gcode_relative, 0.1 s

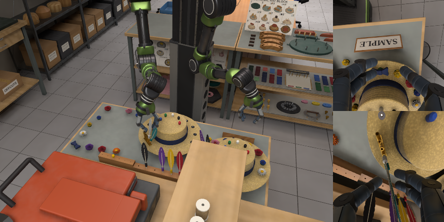R 506 94 184, 2 15 -99, -77 63 8, 21, tips 0 -20 145, 12 18 147, -12 18 146. L 191 489 170, 0 0 -100, -3 100 0, 40, tips 0 29 146, 12 -28 146, -12 -28 146. Base. Camera 1324 677 1086, -67 -40 -62, -51 86 -1

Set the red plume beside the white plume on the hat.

T1 G91 G1 X0.9 Y0.9 Z5.2 A0.0 B0.0 C0.0 S21.7
T2 G91 G1 X0.0 Y0.0 Z0.0 A0.0 B0.0 C0.0 S39.5
